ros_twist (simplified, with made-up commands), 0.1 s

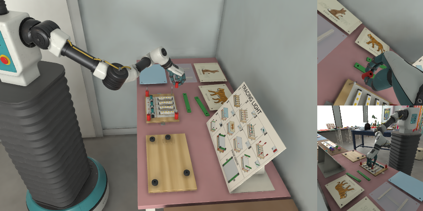R 377 -686 109, 0 -1 -100, 35 -94 1, 11, tips 15 34 124, 24 60 125, 6 62 125, -10 42 56, -22 42 51. Base. Camera -822 -914 906, 75 21 -62, 27 -96 1

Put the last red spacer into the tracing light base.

twist: {linear: {x: 0.014, y: 0.064, z: -0.006}, angular: {x: 0.00, y: 0.00, z: 0.00}}
gripper: {position: 0.000}
thumb: {thumb_x: 0.000, thumb_y: 0.000, thumb_z: 0.000}
index: {index_x: 0.000, index_y: 0.000, index_z: 0.000}
middle: {middle_x: 0.000, middle_y: 0.000, middle_z: 0.000}
ring: {ring_x: 0.000, ring_y: 0.000, ring_z: 0.000}
little: {little_x: 0.000, little_y: 0.000, little_z: 0.000}
cmd_vel: {linear: {x: 0.000, y: 0.000}, angular: {z: 0.00}}
